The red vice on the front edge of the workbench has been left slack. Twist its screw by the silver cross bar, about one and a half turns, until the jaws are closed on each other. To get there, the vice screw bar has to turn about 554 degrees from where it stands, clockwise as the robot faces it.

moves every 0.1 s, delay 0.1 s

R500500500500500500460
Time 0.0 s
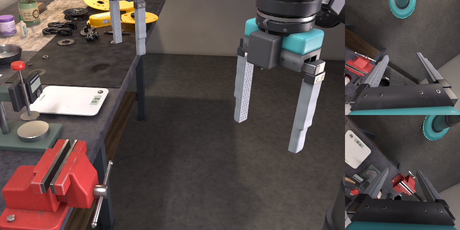C531 R477574438501600500565499424080e528518482 L534569353501600499564499424080e593524322

R500509497499503504460
R500524492498507511460
R500532489496509516460
R499532487495509517460
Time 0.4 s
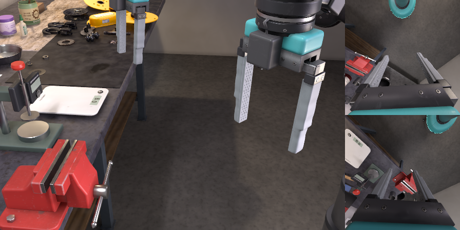C531 R477581436490599498559505420054e529522486 L534569353501600499564499424080e593524322

R498531485495510516460
R498529484496510516460e502526509
R498528484496510517500e501516504
R497526484496509517500e498522501
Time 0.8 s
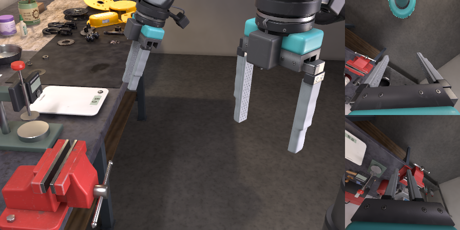C531 R477595430465594495545512412018e530536492 L534569353501600499564499424080e593524322

R497526484495509516500e496544498 Le500500500
R496525484495510516500e497560495
R495523484495510517500
R495521482496510518500
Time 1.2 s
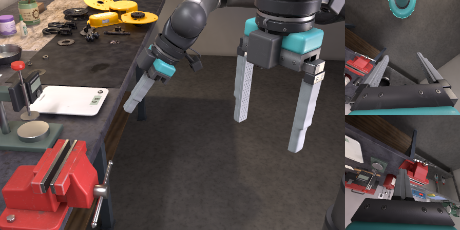C531 R476606423443582494529514405000e529554492 L534569353501600499564499424080e593523322

R495520483496510517500
R495519482496510517500
R495519482496510517500
R494517481496510518500
